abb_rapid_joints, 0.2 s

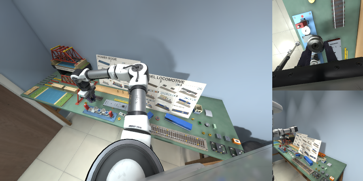R joints 24 99 -100 95 -82 79 10, 736 206 123, 0 0 -100, 86 -50 0, 35. Torso joints 683. Base. Camera 247 -19 674, 66 -16 -73, -23 -97 0
MoveAbsJ [24.0,98.5,-100.4,95.2,-82.4,79.1,10.0], vmax, fine, tool0;
g_MoveTo 34.6;
Set_torso [683.2];
Set_base [0.0,0.0,0.0];

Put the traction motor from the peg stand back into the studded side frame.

MoveAbsJ [22.4,98.4,-100.7,97.5,-82.9,78.7,13.8], vmax, fine, tool0;
g_MoveTo 0.0;
Set_base [0.0,-0.2,0.0];
